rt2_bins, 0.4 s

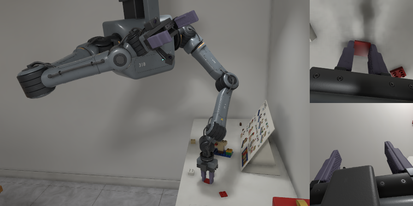R 583 -264 808, 97 -3 23, 6 -93 -36, 94. L 314 101 13, 0 0 -100, 96 29 0, 31. Base. Camera 1076 -701 848, -78 53 -34, 59 80 -10

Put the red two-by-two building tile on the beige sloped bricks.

0 128 128 128 128 128 128 0 116 144 156 128 128 129 251 128 128 128
